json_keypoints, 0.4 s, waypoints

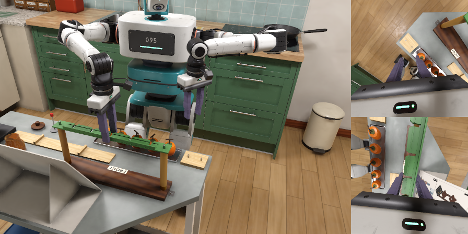R 564 -27 207, -1 4 -100, 100 -9 -1, 44. L 363 229 217, 0 1 -100, 74 -67 -1, 43. Base. Camera 1328 354 806, -83 -17 -53, -22 98 3
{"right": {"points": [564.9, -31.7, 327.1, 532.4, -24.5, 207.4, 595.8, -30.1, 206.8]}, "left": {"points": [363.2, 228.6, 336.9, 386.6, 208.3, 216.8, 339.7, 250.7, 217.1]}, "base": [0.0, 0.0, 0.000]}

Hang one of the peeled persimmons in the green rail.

{"right": {"points": [565.1, -31.0, 326.1, 537.3, -25.3, 206.5, 590.8, -30.1, 205.9]}, "left": {"points": [367.9, 90.7, 253.4, 396.8, 77.2, 133.4, 339.5, 104.2, 133.3]}}
